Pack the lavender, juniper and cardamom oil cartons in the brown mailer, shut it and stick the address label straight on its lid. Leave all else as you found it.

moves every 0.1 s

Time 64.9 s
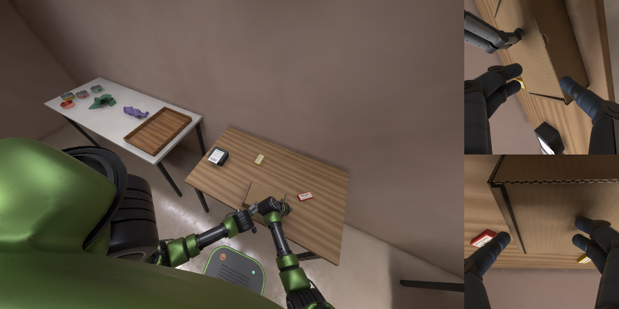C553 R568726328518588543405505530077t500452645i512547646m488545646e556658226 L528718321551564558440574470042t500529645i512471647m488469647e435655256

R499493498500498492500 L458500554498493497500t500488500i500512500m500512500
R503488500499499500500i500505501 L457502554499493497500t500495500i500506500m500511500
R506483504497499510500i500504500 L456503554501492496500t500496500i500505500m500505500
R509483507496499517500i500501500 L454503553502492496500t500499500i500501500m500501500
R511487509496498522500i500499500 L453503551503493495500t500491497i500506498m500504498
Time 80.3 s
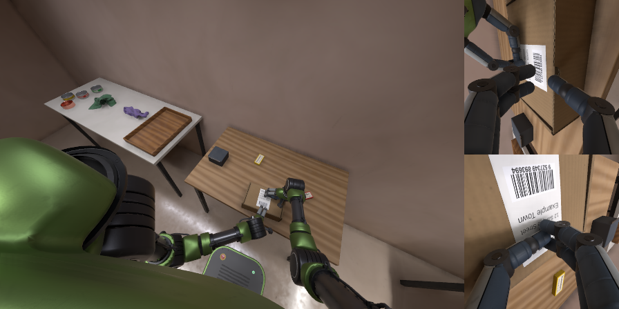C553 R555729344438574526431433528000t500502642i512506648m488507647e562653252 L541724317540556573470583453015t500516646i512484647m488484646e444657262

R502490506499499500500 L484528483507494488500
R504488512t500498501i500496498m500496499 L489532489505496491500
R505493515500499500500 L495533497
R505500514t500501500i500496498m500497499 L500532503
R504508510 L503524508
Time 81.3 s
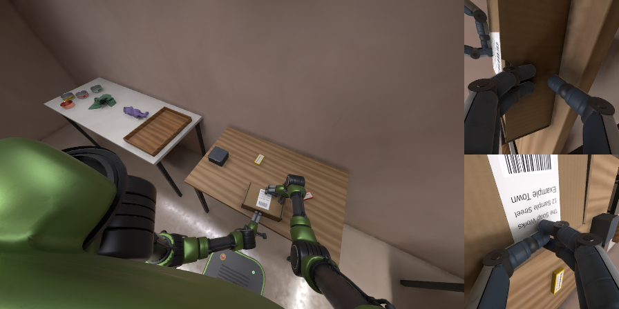C553 R556728347438574525431433527000t500501642i512505647m488506646e562651256 L538741316542546579483589457015t500516646i512484647m488485646e444657262

R488503470t500504497i500491496m500491496
R488503469t500504498i500490496m500492496
R488503469t500501501i500493498m500495498
R488503469t500499501i500494498m500497499
R487503469 Lm500499501
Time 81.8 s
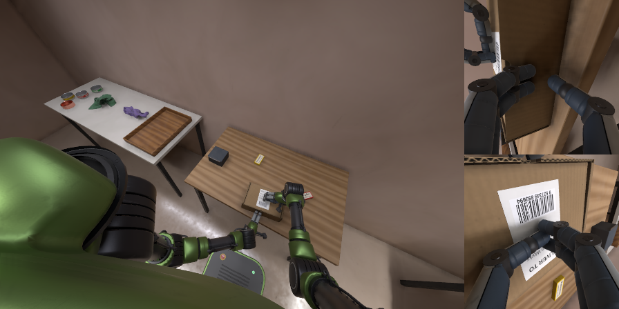C553 R551729337438574525431433527000t500501642i512505647m488506646e560655244 L538741316542546579483589457015t500516646i512484647m488485646e445657263

R487503469
R489503472
R491503476t500498501i500496498
R494502483t500499501
R496502490t500500501i500494498
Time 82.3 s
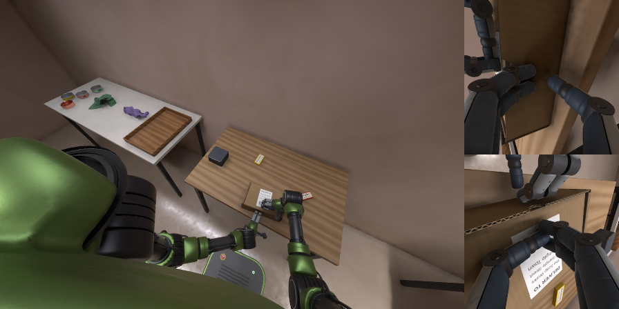C553 R548729327438574525431433527000t500501642i512505647m488506647e558657234 L538741317542546579483589457015t500516646i512484647m488485647e445657263

Ri500495498m500495498
hold
Rt500499501m500496499
hold
Rm500496498
Lm500498501
Rm500495498
Rt500501500i500494497m500494498
hold
Rt500500499
Rm500495497
Rt500501499m500494497
R499498498t500505498i500490496m500492496
R499493497t500501500i500493497m500495498
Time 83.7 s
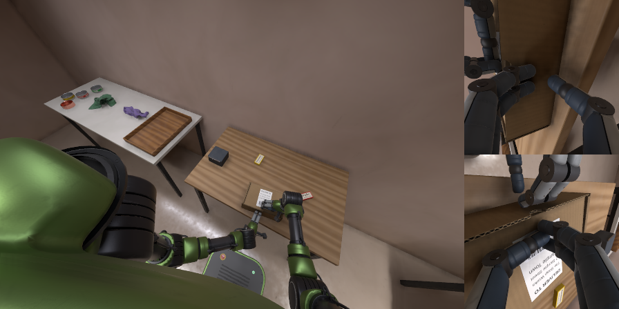C553 R547729326438574525431433527000t500501642i512504647m488505646e558657234 L538741316542546579483589457015t500516646i512484647m488485647e445657263

R502484497t500497501i500497498m500499499 L498498498
R507473497501499500500t500483503i500512501m500512501 L495496494m500498500
R518468495502499499500t500468503i500527501m500525501 L489489491t500508500i500492500m500489500
R533469492504500498500t500464503i500532501m500530501 L483481490t500517500i500484500m500484499
R546472489506500498500i500526500m500525500 L479470497t500522500i500479500m500480500
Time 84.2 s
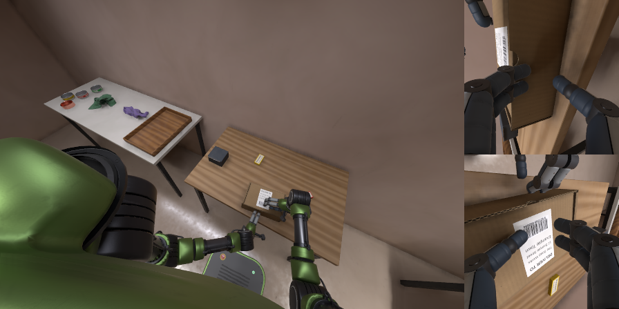C553 R554718324439574527430433525041t500469646i512528648m488528647e558658230 L535737314542546578483589457035t500526646i512475647m488474647e440657262

R554475488507500497500t500487499i500515499 L478460509
R554478488507500497500 L478454520m500491500
R549481489506500497500 L478451527
R540484491505500498500t500499500 L480452527
R530488493 L482456525i500499500
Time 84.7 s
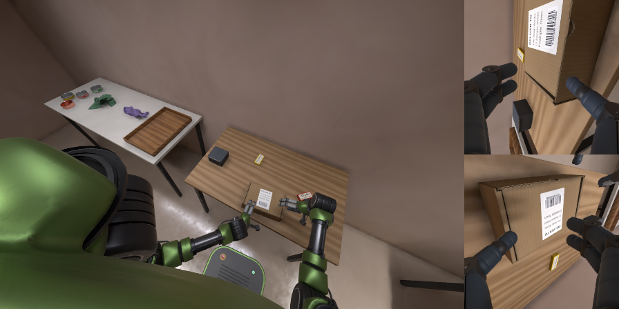C553 R574710321441573533428433519060t500461645i512538647m488538647e558658227 L526718323542546578483589457059t500539646i512463647m488462647e429654255

R519492495502500499500 L485464520
R510495497 L489473515
L492482509
hold
hold
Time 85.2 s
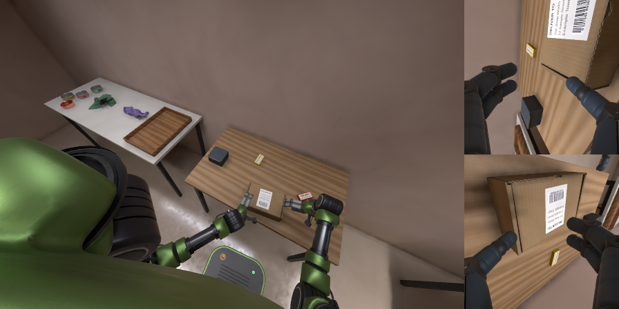C553 R578709320441573534428433518060t500461645i512538647m488538647e558658227 L522709328542546578483589457060t500539646i512463647m488462647e428653250

L499498500
hold
hold
hold
hold
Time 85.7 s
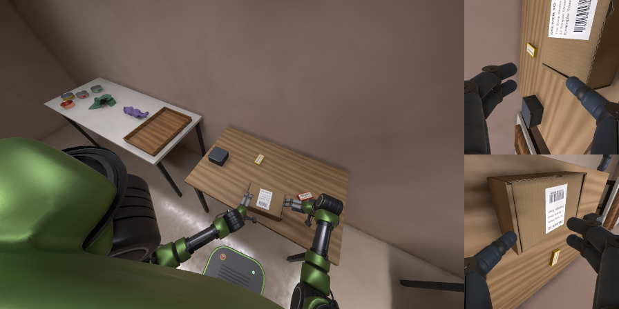C553 R578709320441573534428434518060t500461645i512538647m488538647e558658227 L522709328542546579483589457060t500539646i512463647m488462647e428653250

hold
hold
hold
hold
hold
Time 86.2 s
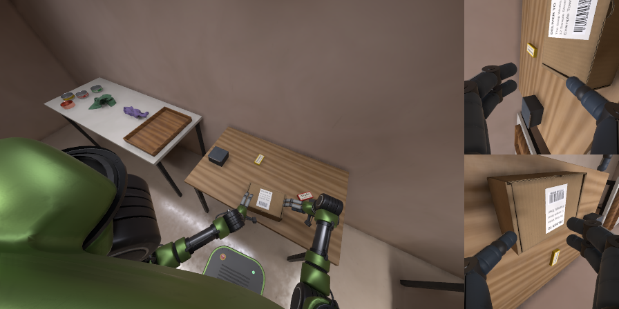C553 R578709320441573534428434518060t500461645i512538647m488538647e558658227 L522709328542546579483589457060t500539646i512463647m488462647e428653250

done
